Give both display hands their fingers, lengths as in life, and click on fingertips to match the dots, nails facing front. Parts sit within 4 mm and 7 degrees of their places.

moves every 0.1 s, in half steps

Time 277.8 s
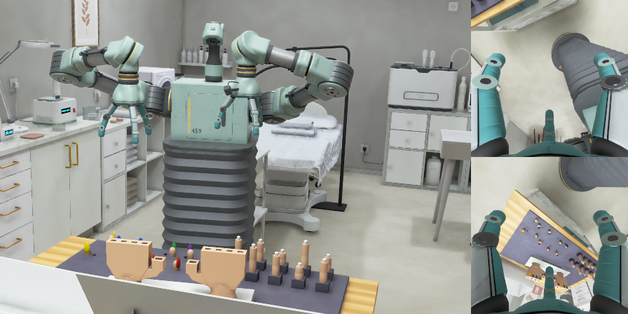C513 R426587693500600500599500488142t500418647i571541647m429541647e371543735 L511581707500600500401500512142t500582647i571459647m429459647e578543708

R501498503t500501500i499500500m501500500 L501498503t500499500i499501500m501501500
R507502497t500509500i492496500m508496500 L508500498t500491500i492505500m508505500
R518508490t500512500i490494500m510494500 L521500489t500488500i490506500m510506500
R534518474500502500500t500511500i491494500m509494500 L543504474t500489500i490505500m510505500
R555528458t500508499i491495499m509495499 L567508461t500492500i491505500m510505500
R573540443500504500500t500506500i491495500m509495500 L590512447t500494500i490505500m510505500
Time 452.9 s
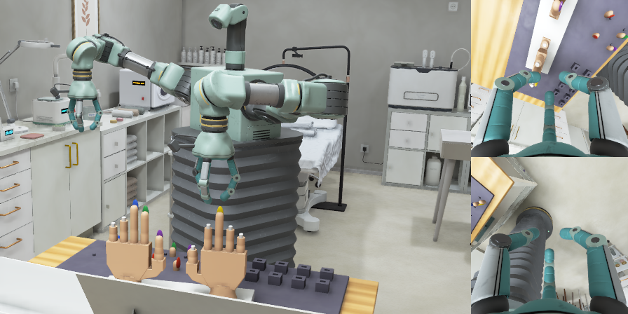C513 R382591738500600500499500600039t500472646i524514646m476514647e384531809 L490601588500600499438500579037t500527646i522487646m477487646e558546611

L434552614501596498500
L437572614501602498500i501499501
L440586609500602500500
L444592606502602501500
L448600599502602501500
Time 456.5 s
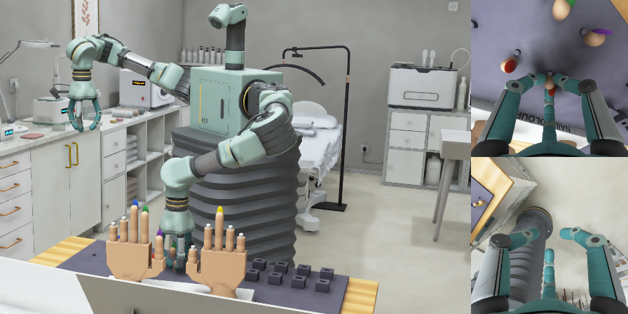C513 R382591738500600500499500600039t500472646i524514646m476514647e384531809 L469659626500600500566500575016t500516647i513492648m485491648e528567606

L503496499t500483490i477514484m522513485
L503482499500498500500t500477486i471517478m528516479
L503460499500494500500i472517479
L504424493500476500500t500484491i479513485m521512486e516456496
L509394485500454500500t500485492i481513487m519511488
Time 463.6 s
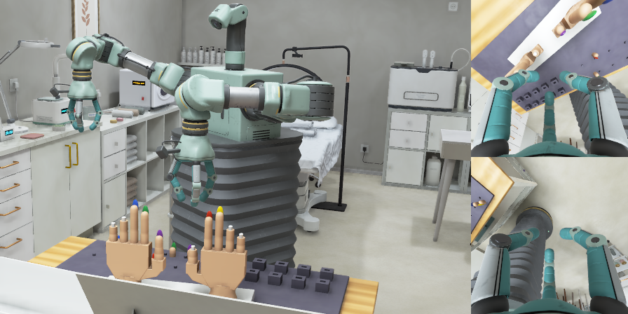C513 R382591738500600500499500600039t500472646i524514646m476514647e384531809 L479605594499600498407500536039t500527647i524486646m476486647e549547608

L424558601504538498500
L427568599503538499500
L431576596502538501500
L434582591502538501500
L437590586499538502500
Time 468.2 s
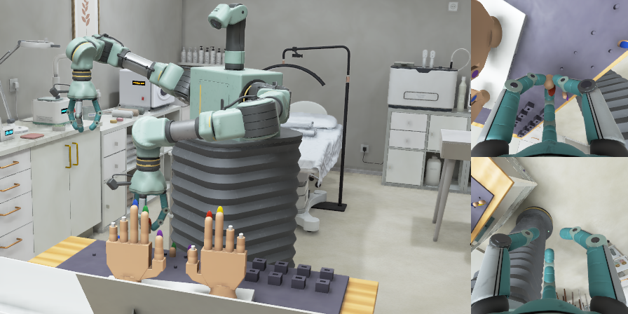C513 R382591738500600500499500600039t500472646i524514646m476514647e384532809 L450631621500600500422500563013t500514646i513493646m487493646e518558607

L485380428500456500500
L483384420500456500500
L481390414500456500500
L480398409500456500500
L476406404500456500500
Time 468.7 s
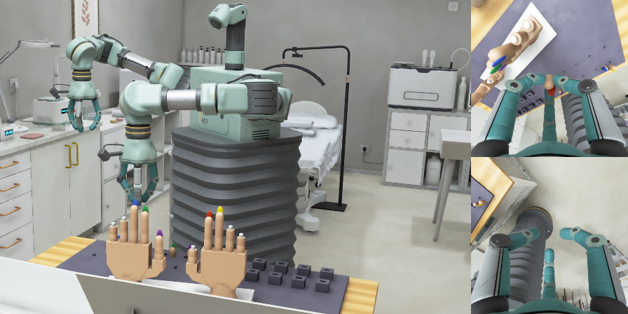C513 R382591738500600500499500600039t500472646i524514646m476514647e384532809 L446608605500600500407500536013t500514646i513493646m487493646e517546609

L477426402500462500500
L477448410500470500500
L485488428498480499500t500484491i479512486m522512486
L491520453
L496538475t500485492i480512487m521512487
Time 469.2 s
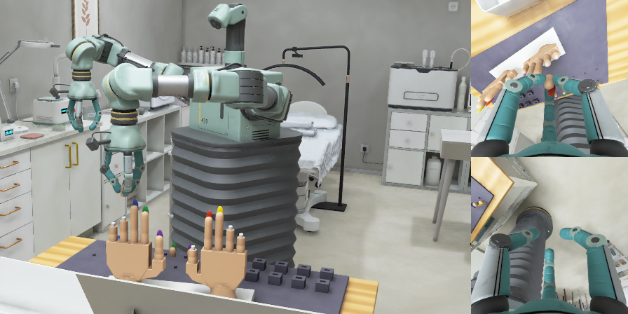C513 R381591738500600500499500600039t500472646i524514646m476514647e384532809 L441600588500600501401500516013t500514646i513493646m488493646e509542611

L501536491
L503522499
hold
hold
hold
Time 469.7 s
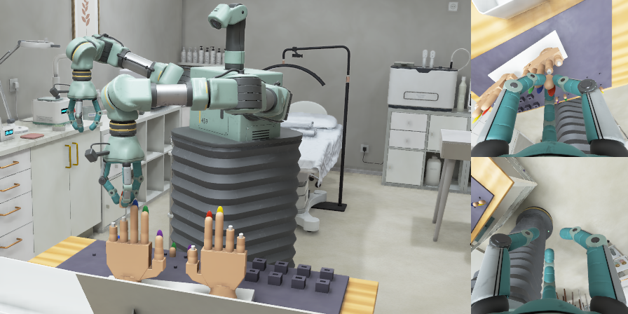C513 R382591738500600500499500600039t500472646i524514646m476514647e384532809 L441605587500600500401500516013t500514646i513493646m488493646e508545611

hold
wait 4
L503510502499500502500
L503522502
L503530502
L503528502
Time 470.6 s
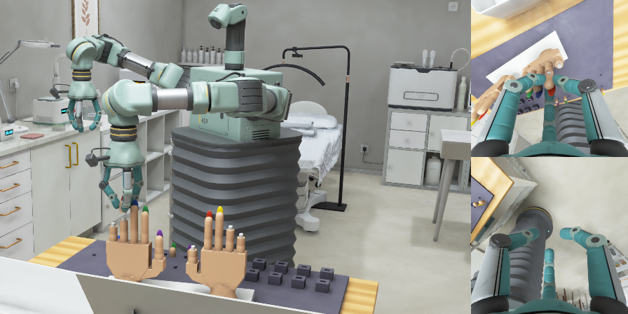C513 R382591738500600500499500600039t500472646i524514646m476514647e384532809 L441608587500600500401500516013t500514646i513493646m488493646e509547610

L503522502
L502520501
L502518501
L503520502
L503516502t500484491i478512486m522513486
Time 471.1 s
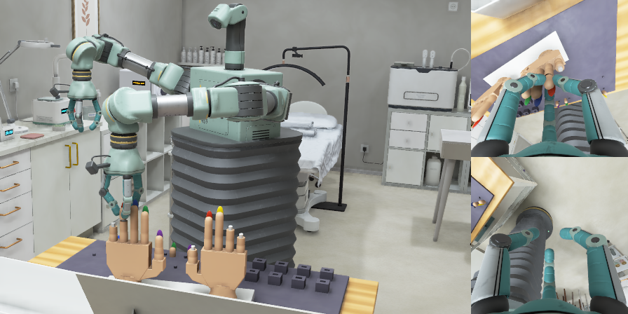C513 R382591738500600500499500600039t500472646i524514646m476514647e384532809 L441612587500600500401500516013t500514646i513493646m488493646e509549610

Lt500485492i480512487m520512487
Lt500483490i477513484m523513484
Lt500481489i475515482m526515482
Lt500479487i473516479m528516479
hold
L502506501
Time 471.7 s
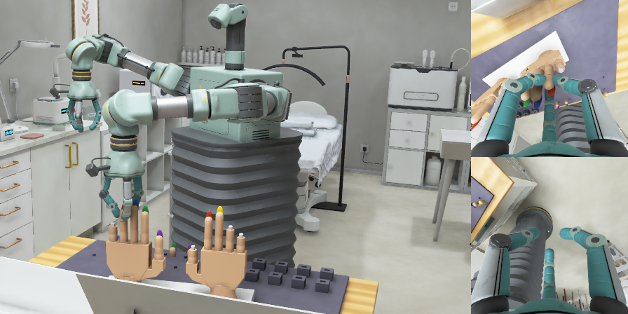C513 R382591738500600500499500600039t500472646i524514646m476514647e384532809 L441613587500600500401500516012t500513646i513493646m488493646e509550610

L502512501
L503520499
L504524498
L507526497
L505526496
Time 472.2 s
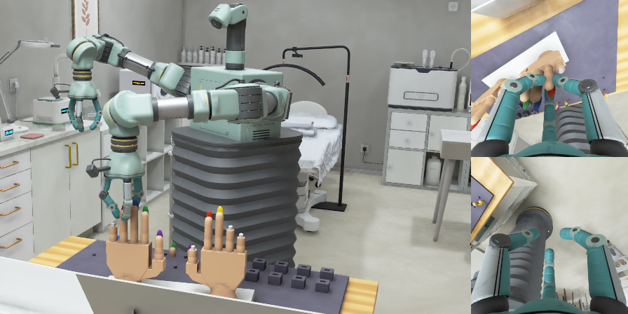C513 R382591739500600499499501600039t500472646i524514646m476514647e384532809 L441614587499600499401499516012t500513645i512493645m488493646e509551610

hold
hold
hold
hold
L504514500t500484492i479512487m522513486
L504504500t500494497i492505496m508505496
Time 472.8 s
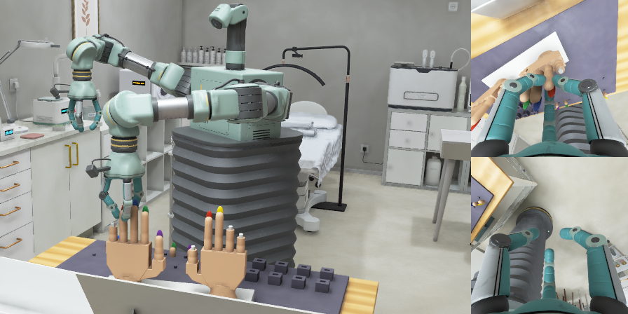C513 R382591739500600500499500600039t500472646i524514646m476514647e384532809 L441614587499600499401499516012t500513645i513492645m488493646e508551610

L503498502t500501500i501500500m499500500
L502492501t500502500i501499500m499499500
L503468502500502500500t500503500i502499500m498499500
L503440507t500504500i503498500m497498500
L499406525500508500500t500511500i509495500m490494500
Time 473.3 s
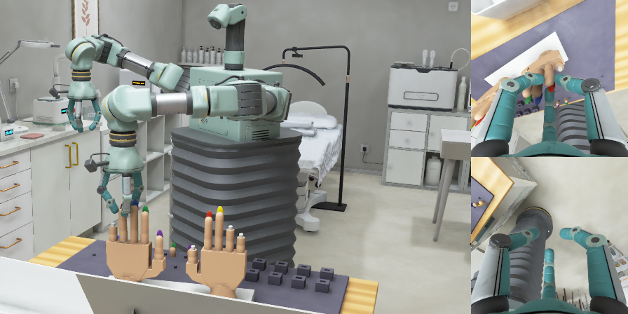C513 R381591738500600500499500600039t500472646i524514646m476514647e384532809 L441609587499600500401500517021t500518645i516490646m484491646e509548610

L493390547500512500500t500509501m491495500
L480406581500522500500t500507501i506497501
L471438608500528500500
L464482627501532498500
L462514634501534498500
